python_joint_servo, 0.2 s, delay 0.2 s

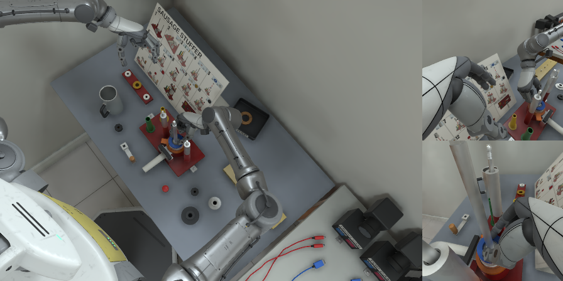R joints 63 23 -73 77 114 -60 -16, 511 86 115, -64 3 -76, 16 98 -9, 10, tips 16 32 133, 17 70 135, 7 47 79, -11 43 70. L joints 57 85 -57 111 123 -47 1, 575 297 338, -29 -41 -87, -81 58 0, 79, tips 11 -3 134, 26 -99 136, 7 -99 135, -11 -43 71. Torso joints 782. Base. Camera 236 -211 1340, 27 15 -95, 65 -76 7
right.servo_j([1.099, 0.393, -1.271, 1.346, 1.993, -1.054, -0.284])
right.gripper.move(0.010)
right.move_thumb(0.016, 0.032, 0.133)
right.move_index(0.017, 0.070, 0.135)
right.move_middle(0.007, 0.047, 0.079)
right.move_ring(-0.011, 0.043, 0.070)
left.servo_j([0.998, 1.483, -0.997, 1.929, 2.140, -0.821, 0.010])
left.gripper.move(0.079)
left.move_thumb(0.011, -0.003, 0.134)
left.move_index(0.026, -0.099, 0.136)
left.move_middle(0.007, -0.099, 0.135)
left.move_ring(-0.011, -0.043, 0.071)
torso.move(0.782)
base.move(0.000, 0.000, 0.000)

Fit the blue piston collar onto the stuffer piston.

right.servo_j([1.085, 0.373, -1.272, 1.307, 1.987, -1.063, -0.307])
right.gripper.move(0.015)
right.move_thumb(0.015, 0.029, 0.134)
right.move_index(0.015, 0.075, 0.136)
right.move_middle(0.007, 0.047, 0.081)
right.move_ring(-0.011, 0.044, 0.071)
left.servo_j([0.999, 1.479, -0.997, 1.922, 2.141, -0.824, 0.007])
left.move_thumb(0.010, -0.003, 0.134)
left.move_middle(0.007, -0.098, 0.135)
